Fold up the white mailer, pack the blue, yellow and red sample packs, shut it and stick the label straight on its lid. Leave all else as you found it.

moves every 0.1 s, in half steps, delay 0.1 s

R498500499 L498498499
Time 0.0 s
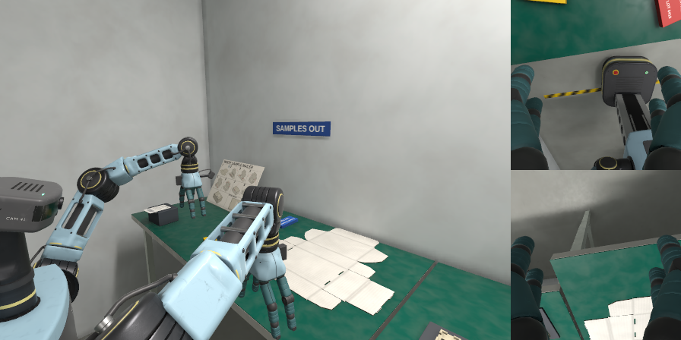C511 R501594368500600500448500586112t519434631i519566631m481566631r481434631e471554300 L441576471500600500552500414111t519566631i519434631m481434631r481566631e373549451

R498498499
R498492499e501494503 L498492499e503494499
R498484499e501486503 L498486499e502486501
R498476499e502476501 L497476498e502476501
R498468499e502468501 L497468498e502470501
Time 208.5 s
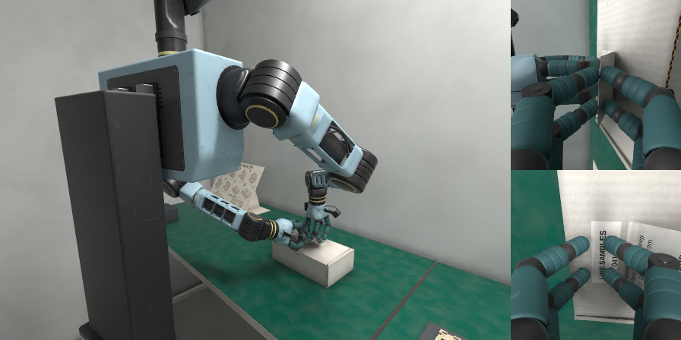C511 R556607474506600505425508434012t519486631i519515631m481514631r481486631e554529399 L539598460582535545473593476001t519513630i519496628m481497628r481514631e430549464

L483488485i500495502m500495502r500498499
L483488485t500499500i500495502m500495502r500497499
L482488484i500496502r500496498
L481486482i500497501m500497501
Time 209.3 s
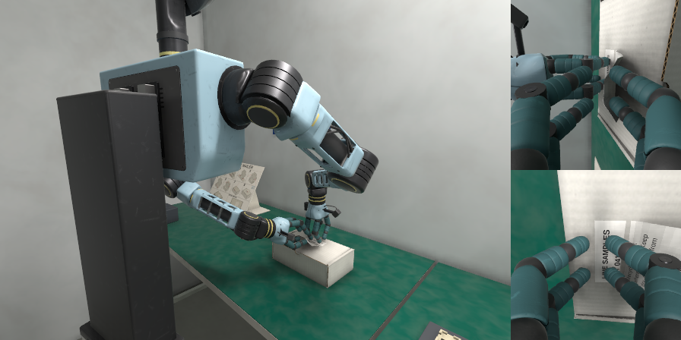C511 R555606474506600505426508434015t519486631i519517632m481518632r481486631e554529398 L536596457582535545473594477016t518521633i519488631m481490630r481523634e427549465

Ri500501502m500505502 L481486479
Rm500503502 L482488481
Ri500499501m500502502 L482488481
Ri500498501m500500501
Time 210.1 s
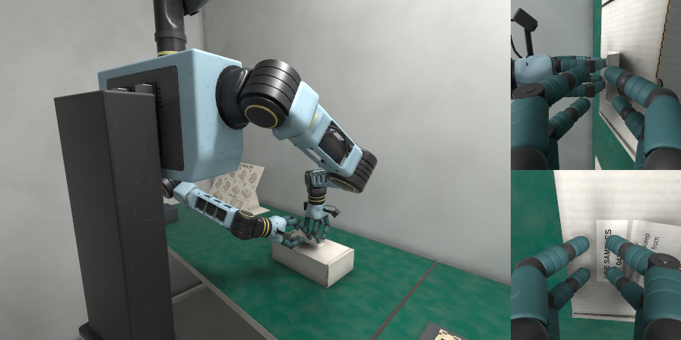C511 R554606474505600505426507434014t519486631i519517632m481518632r481486631e554529399 L534594455583534544474594477013t519515631i519486631m481486631r481524634e425550466

Ri500496500m500498500 Lr500482492
Ri500496500m500497500 Lr500482492
R500500503500500500500i500496500 L501502504500500500500r500493497
Rm500498501 Lr500504502
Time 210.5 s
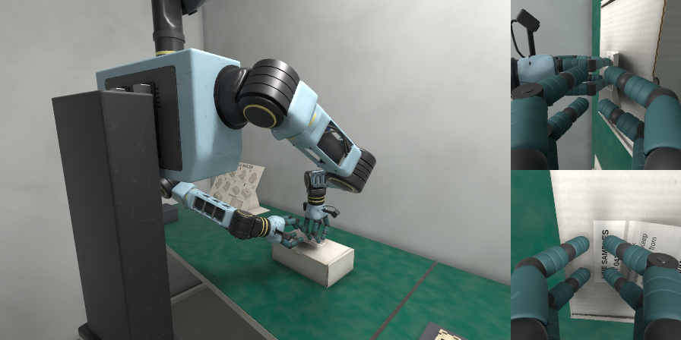C511 R554607473506600505426508434010t519486631i519513631m481514631r481486631e553529399 L533594454583534544474594477014t519515631i519485631m481485631r481507627e425550466

Lr500507504
R501500502i500500499m500499500 Lr500506503
Ri500502500
hold
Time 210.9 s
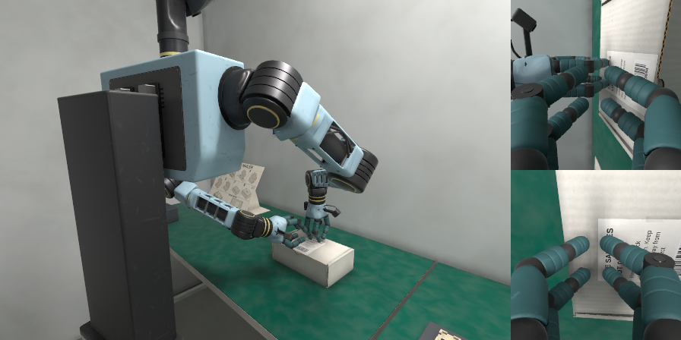C511 R555606475504600505426507434009t519486631i519512631m481514632r481486631e554529399 L535594456583534544474594477014t519515631i519485631m481485631r481513631e425550466

Ri500502500
R502512496500500497500 L497498492r500501500
R505524493502502496500 L493496488498498501500
R504526492m500500499 L492496486
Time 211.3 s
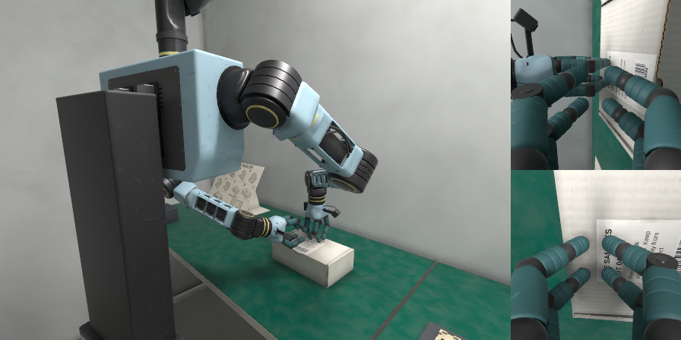C511 R555607474505600505426508434011t519486631i519513631m481513631r481486631e554529398 L534594454583534544474594477014t519515631i519485631m481485631r481515631e425550465

R505526493502502496500m500501500
hold
Ri500505502m500504502
Ri500506503m500505503 L507502502501500502500
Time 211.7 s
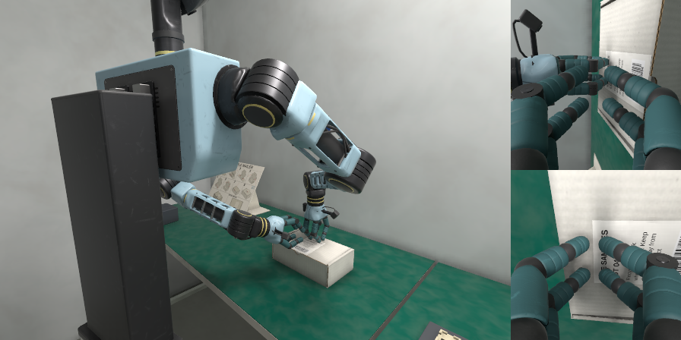C511 R554607474507600506425509434008t519486631i519511629m481511629r481486631e554529398 L532593453583535544474593476014t519515631i519485631m481485631r481515631e425550465

Rm500506503
Ri500507504 L504502502
Rm500507503
Ri500508504m500507504r500499500
Ri500508505m500508505
Ri500509505 L507502502
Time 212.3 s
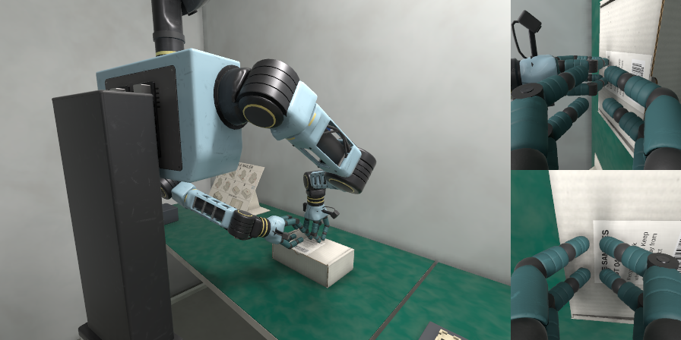C511 R554607474507600506425509434009t519486631i519511629m481511629r481486631e554529398 L533593453582535545473593477014t519515631i519485631m481485631r481515631e425550465

Ri500509505m500509504 L510504503
Ri500510504m500509504
Ri500511504m500510504
hold
